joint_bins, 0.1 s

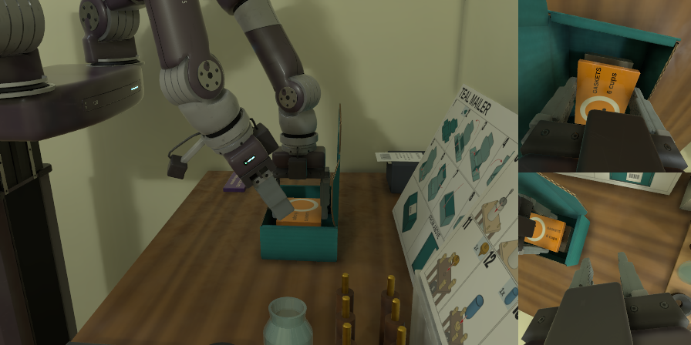R joints 16 32 31 105 -73 -26 34, 478 -212 958, 42 31 -85, 46 -88 -10, 41. L joints -26 66 11 70 -1 32 -64, 498 -19 862, 1 0 -100, -100 0 -1, 82. Torso joints 809. Base. Camera 565 -874 1225, -16 94 -31, 99 15 -4

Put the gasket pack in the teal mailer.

128 128 128 128 128 128 128 111 128 132 128 124 128 127 128 199 128 128 128 128
